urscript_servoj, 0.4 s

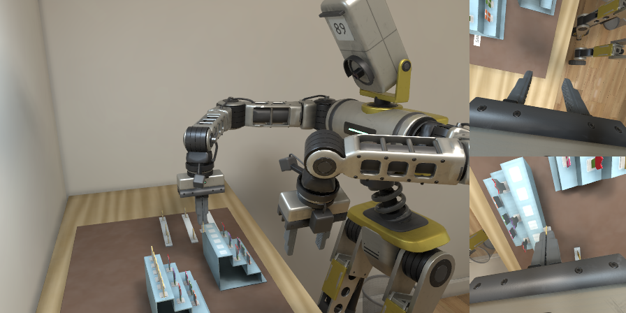R joints 93 23 -93 76 -87 89 -27, 519 -97 146, 0 0 -100, 99 -16 0, 0. L joints 112 57 -106 94 -60 85 -65, 444 243 220, -9 -33 -94, -98 18 3, 52. Torso joints 432. Base. Camera 856 816 605, -41 -86 -29, -90 43 -2
servoj([1.6234, 0.3948, -1.6238, 1.3339, -1.5153, 1.5477, -0.4697]) # right
rq_move(254) # right
servoj([1.9467, 0.9991, -1.8507, 1.6422, -1.0394, 1.4759, -1.1417]) # left
rq_move(134) # left
set_torso([0.432])
set_base([0.000, 0.000, 0.0000])

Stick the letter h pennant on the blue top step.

servoj([1.6321, 0.1162, -1.6044, 1.1705, -1.5040, 1.5668, -0.3616]) # right
rq_move(255) # right
servoj([1.9470, 0.9983, -1.8505, 1.6429, -1.0392, 1.4755, -1.1401]) # left
